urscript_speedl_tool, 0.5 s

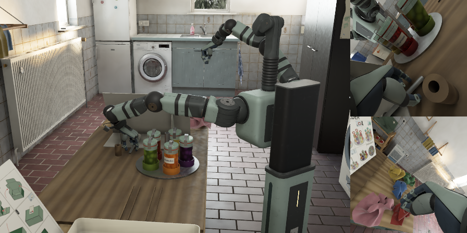R 174 345 2016, 0 100 0, -89 0 45, 0, tips 13 35 104, 20 42 105, 5 42 106, -8 35 51. L -208 694 1615, 0 100 0, -99 0 14, 22, tips 13 -15 105, 13 -64 106, 5 -37 62, -8 -34 55. Base. Camera 720, 0 31 95, 100 0 0

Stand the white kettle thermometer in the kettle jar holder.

speedl(in_tool([0.000, 0.000, 0.000, 0.00, 0.00, 0.00]), a=5) # right
rq_move(255) # right
set_thumb([0.000, 0.000, 0.000]) # right
set_index([0.000, 0.000, 0.000]) # right
set_middle([0.000, 0.000, 0.000]) # right
set_ring([0.000, 0.000, 0.000]) # right
speedl(in_tool([-0.001, -0.001, 0.005, 0.00, 0.00, 0.00]), a=5) # left
rq_move(201) # left
set_thumb([-0.002, -0.008, -0.001]) # left
set_index([0.000, 0.007, 0.001]) # left
set_middle([0.000, 0.001, 0.002]) # left
set_ring([0.000, -0.001, 0.002]) # left
set_base([0.000, 0.000, 0.000])
